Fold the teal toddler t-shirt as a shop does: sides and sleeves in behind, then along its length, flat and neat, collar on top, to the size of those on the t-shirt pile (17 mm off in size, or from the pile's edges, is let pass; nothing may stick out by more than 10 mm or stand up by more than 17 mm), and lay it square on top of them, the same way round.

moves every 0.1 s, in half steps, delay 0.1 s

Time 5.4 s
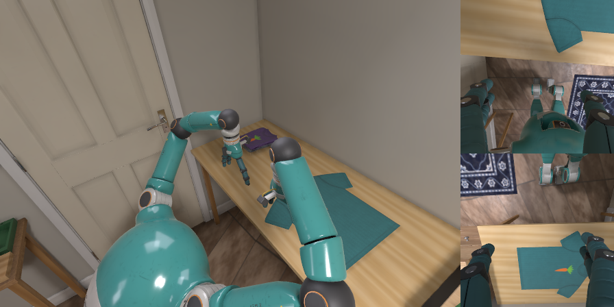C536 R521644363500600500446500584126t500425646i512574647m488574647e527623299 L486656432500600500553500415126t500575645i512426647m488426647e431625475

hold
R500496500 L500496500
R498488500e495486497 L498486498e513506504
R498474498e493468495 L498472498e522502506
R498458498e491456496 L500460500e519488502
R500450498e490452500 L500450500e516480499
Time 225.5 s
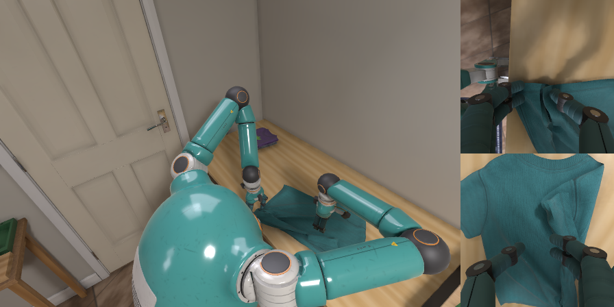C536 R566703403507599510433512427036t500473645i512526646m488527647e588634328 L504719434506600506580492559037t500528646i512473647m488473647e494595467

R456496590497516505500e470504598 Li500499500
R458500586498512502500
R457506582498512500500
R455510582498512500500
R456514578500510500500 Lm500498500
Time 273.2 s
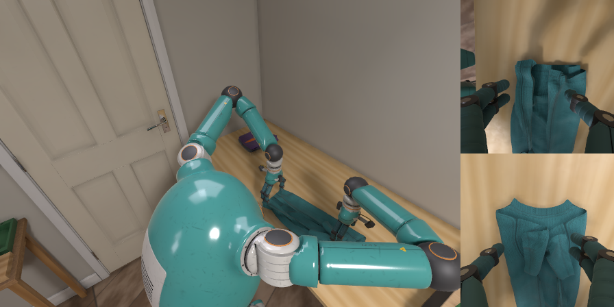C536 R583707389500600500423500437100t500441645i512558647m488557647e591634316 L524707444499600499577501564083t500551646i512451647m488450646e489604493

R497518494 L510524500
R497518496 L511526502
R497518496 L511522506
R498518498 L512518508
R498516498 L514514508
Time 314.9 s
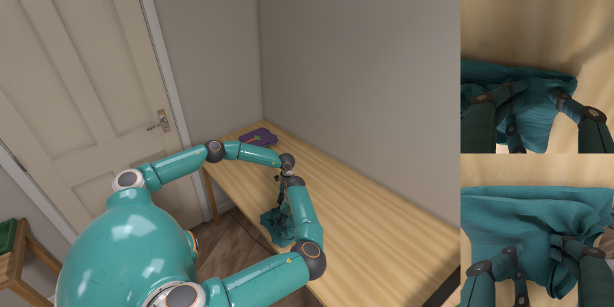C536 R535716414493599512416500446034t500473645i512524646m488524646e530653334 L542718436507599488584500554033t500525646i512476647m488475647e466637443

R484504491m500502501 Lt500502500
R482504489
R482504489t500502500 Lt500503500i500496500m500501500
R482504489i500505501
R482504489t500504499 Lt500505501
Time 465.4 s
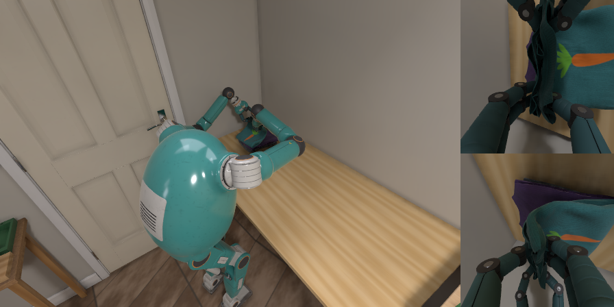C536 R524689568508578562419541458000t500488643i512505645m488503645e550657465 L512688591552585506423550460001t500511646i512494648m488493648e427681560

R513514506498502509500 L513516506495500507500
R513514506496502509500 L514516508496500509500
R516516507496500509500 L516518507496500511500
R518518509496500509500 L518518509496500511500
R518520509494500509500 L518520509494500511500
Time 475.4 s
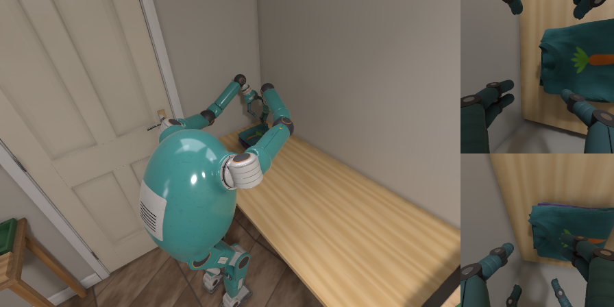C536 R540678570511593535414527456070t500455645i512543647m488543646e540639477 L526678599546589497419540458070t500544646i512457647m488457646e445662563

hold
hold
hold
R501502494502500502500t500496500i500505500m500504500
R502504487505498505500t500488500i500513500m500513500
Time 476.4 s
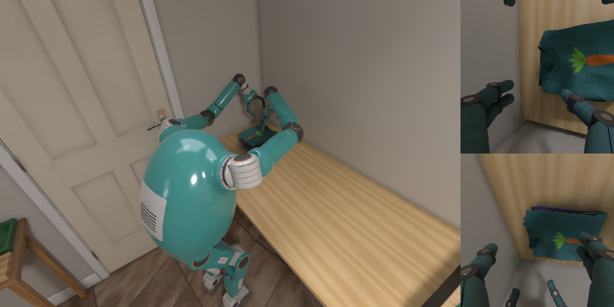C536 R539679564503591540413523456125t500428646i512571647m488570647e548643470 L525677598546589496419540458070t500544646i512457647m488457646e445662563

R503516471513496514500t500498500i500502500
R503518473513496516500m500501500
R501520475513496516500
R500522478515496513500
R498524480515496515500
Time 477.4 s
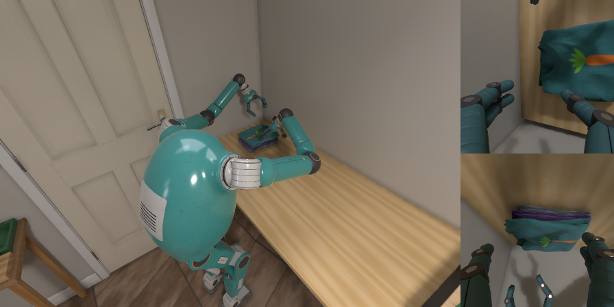C536 R538691553477574563411510455126t500424645i512574646m488574646e561666446 L525677598546589496419540458070t500544646i512457647m488457646e445662563

R494534491515498515500
R494534491515498515500
R495532493515500513500
R495530495512500512500
R495530495511498512500
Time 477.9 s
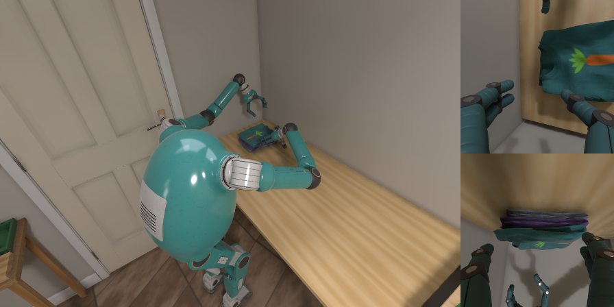C536 R536700551467561572411504455126t500424645i512574646m488574646e560679437 L525677598546589496419540458070t500544646i512457647m488457646e445662563

R497528494510498510500
R497524496510500508500
R498520498507500507500
R498518498505500507500
R500510498
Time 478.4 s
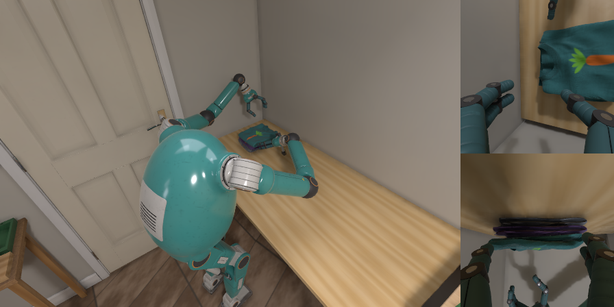C536 R535706550461551576411501454126t500424645i512574646m488574646e556687432 L525677598546589496419540458070t500544646i512457647m488457646e445662563

hold
hold
hold
L503506504
L505510507502500498500
L508516511
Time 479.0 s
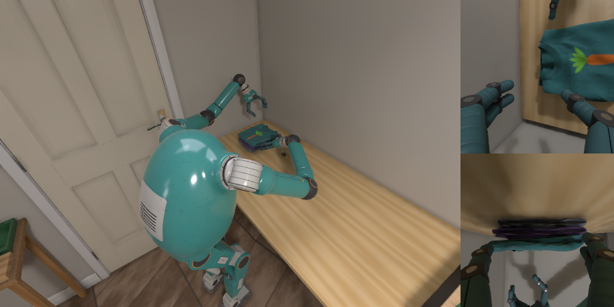C536 R535707550461550577411500454126t500424645i512574646m488574646e556688431 L525678599546589497419541458070t500544646i512457647m488457646e445662563

L509520513502498500500
L513522514504498499500
L513524516
L514526518502500498500
L514526518504500497500
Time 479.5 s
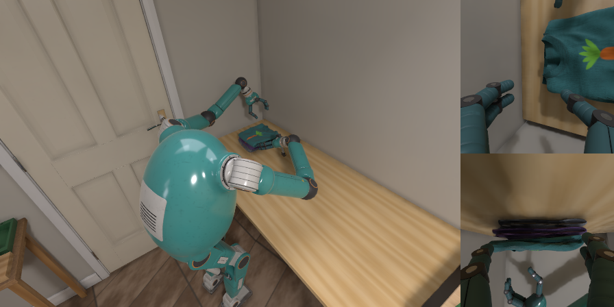C536 R535707550461550577411500454126t500424645i512574646m488574646e556688431 L528684603547588499420542458070t500544646i512457647m488457646e446663562

L513526516
L513524516502498500500
L513522516502498498500
L511520514504500497500
L508516511
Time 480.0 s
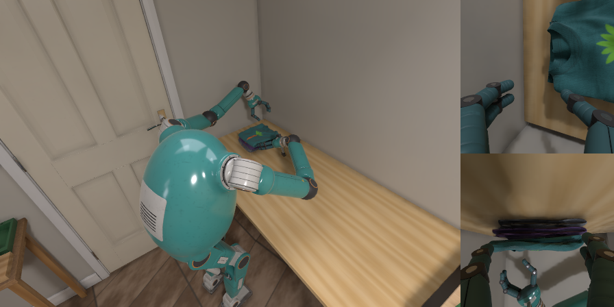C536 R535707550461550577411500454126t500424645i512574646m488574646e556688431 L532691608549587501421545459070t500544646i512457647m488457646e449662561

L506512509
hold
L500502502
L500500500
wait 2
L502504500
L504508501
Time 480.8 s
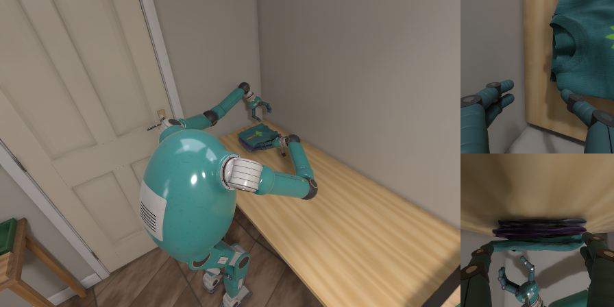C536 R535707550461550577411500454126t500424645i512574646m488574646e556688431 L533693609549587502421545459070t500544646i512457647m488457646e450662561

L506510501
L508512500
L509516502
L509516502
L506516501
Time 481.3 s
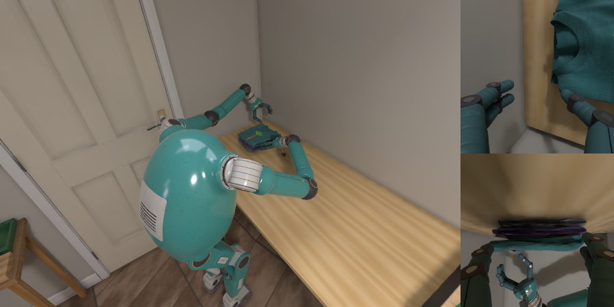C536 R535707550461550577411500454126t500424645i512574646m488574646e556688431 L535696609549587502421545459070t500544646i512457647m488457646e451662560

L504518499
L500518500
L500518500
L500516500
L500516500
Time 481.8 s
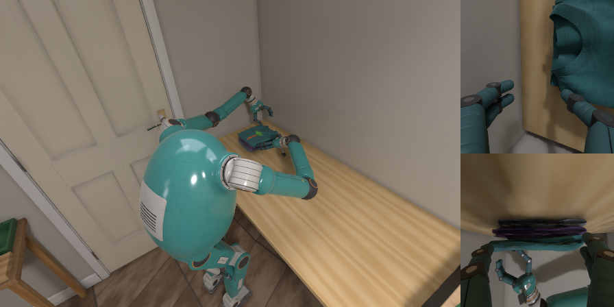C536 R535707550461550577411500454126t500424645i512574646m488574646e556688431 L536701609549587502421545459070t500544646i512457647m488457646e452663559

L500514500
L500510500
L500506500
hold
hold
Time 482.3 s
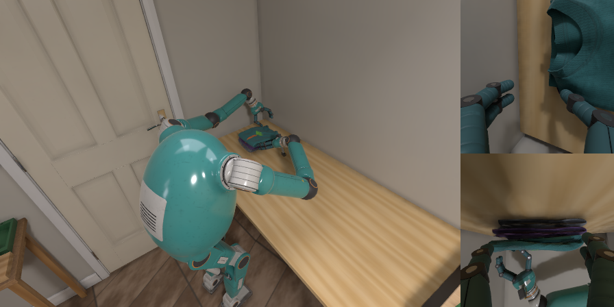C536 R535707550461550577411500454126t500424645i512574646m488574646e556688431 L536704609549587502421545459069t500544645i512457647m488457646e452664559

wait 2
L500504502
L502506502t500501500
L504506501
L504506501
L505506503
L507506503
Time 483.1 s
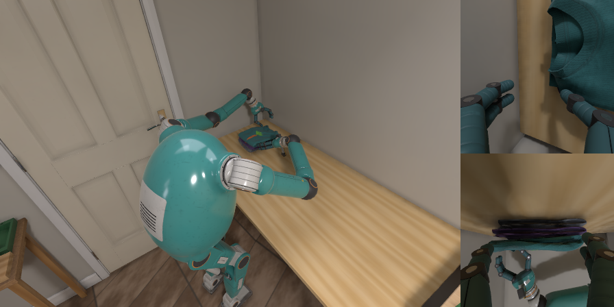C536 R535707550461550577411500454126t500424645i512574646m488574646e556688431 L536704610549587502421545459069t500544645i512457647m488457646e453663559

L509506502
L509504502
L509506502t500501501
L509506502
L507504503
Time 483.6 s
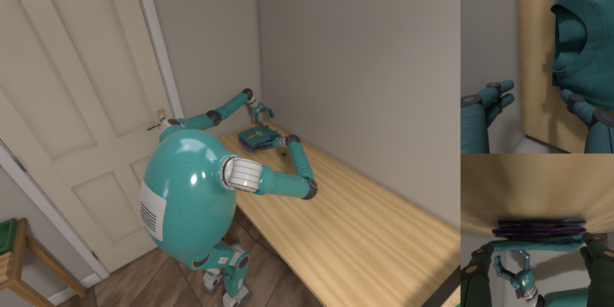C536 R535707550461550577411500454126t500424645i512574646m488574646e556688431 L537704611549587501421545459070t500545645i512457647m488457646e456660558

L507506503
L506506501
L506504501
hold
Lt500499500
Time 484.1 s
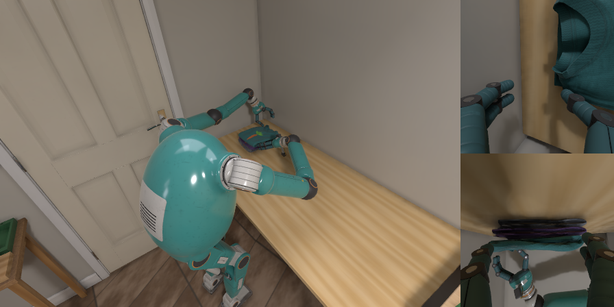C536 R535707550461550577411500454126t500424645i512574646m488574646e556688431 L538704611548587501420545459071t500545646i512457647m488457646e457658558

hold
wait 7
L502500500t500500499
L502494500
L502488502
L502484502
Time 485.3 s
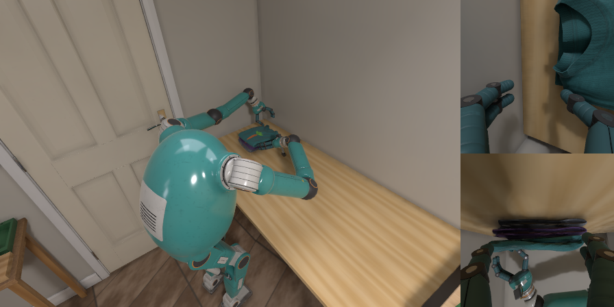C536 R535707550461550577411500454126t500424645i512574646m488574646e556688431 L539703611549587502421545459070t500544645i512457647m488457646e457658558

L500482500t500500501
L498482500
L498482502
L498482500
L496484499
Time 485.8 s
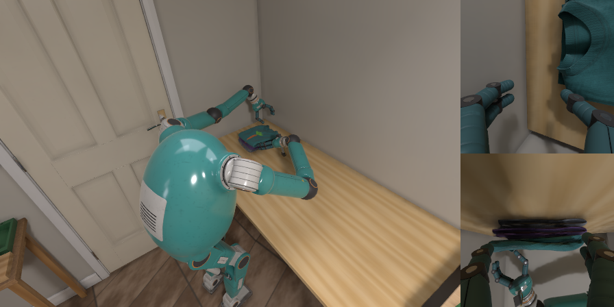C536 R535707550461550577411500454126t500424645i512574646m488574646e556688431 L538698611549587502421545459070t500544646i512457647m488457646e457657558

L493486497
L489486496
L487488494
L484488493
L484492493
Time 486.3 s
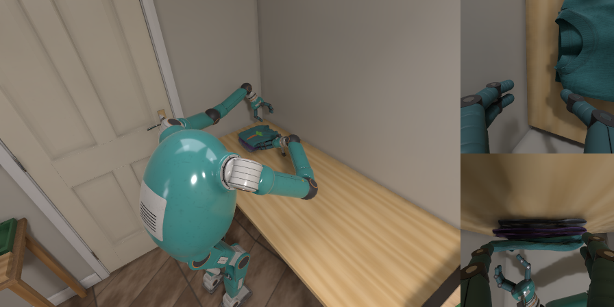C536 R535707550461550577411500454126t500424645i512574646m488574646e556688431 L535694610549587502421545459070t500544646i512457647m488457646e452660560

L487494494
L491496496
L495496497
hold
hold
